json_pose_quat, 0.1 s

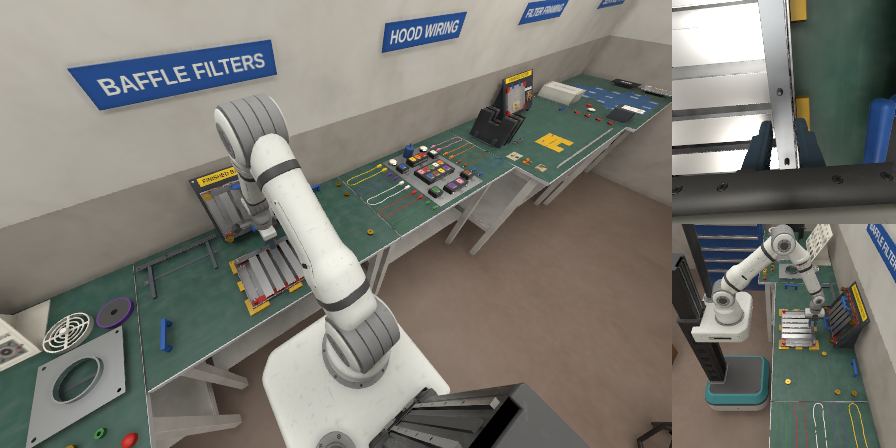R 551 37 42, -1 0 -100, 100 -1 -1, 23. Base. Camera -12 107 769, 53 -36 -77, -56 -83 0
{"arm": {"position": [0.551, 0.037, 0.042], "rotation": [0.003, -0.709, -0.705, 0.001], "gripper": 0.023}, "base": [0.000, 0.000, 0.000]}

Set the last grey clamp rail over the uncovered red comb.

{"arm": {"position": [0.551, 0.037, 0.056], "gripper": 0.034}}
